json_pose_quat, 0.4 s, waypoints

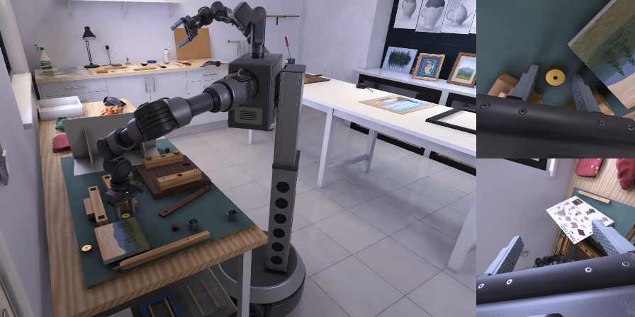R 550 -283 591, 60 62 -50, -1 -63 -78, 110. L 429 549 26, 1 0 -100, 25 97 0, 54. Base. Camera -204 1394 736, 21 -88 -43, -97 -24 1
{"right": {"position": [0.550, -0.283, 0.591], "rotation": [0.409, -0.855, 0.140, -0.285], "gripper": 0.110}, "left": {"position": [0.429, 0.549, 0.026], "rotation": [0.004, 0.125, 0.992, -0.001], "gripper": 0.054}, "base": [0.000, 0.000, 0.000]}

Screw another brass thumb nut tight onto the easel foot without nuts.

{"left": {"position": [0.430, 0.549, 0.026], "rotation": [0.005, 0.126, 0.992, -0.001], "gripper": 0.014}}
